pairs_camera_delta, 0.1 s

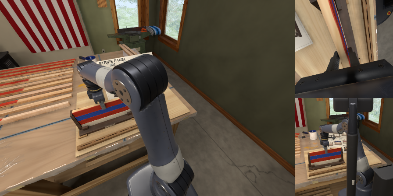R -249 41 623, 0 71 70, 41 64 -65, 28. Base. Camera 628, 0 -71 -70

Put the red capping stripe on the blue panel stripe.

position x=+0 y=+0 z=+0 rotation rx=+0.0 ry=-0.2 rz=+0.1 grip=+16 | base forward=+0 left=+0 turn_left=+0.0
